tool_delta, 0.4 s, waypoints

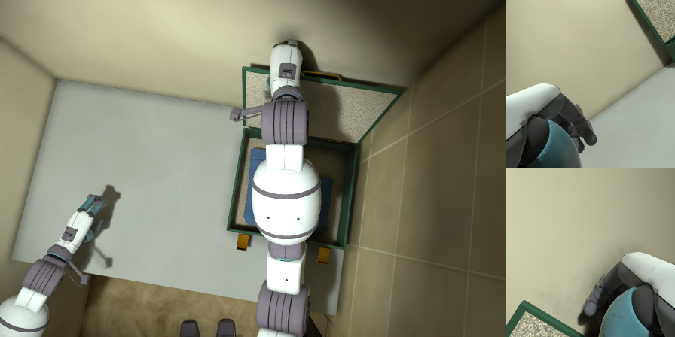R 66 826 366, 5 95 30, 16 -31 94, 38, tips 21 29 153, 30 87 155, 6 88 154. L -505 1187 37, 13 91 41, -27 42 -87, 46, tips 21 -25 153, 30 -90 154, 6 -91 155. Base. Camera 1330, 0 99 15, 100 0 0

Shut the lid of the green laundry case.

R499499504500500500501t500500500m500500500 L501500500500500500499t501501499i499500500m500500500 B500500500
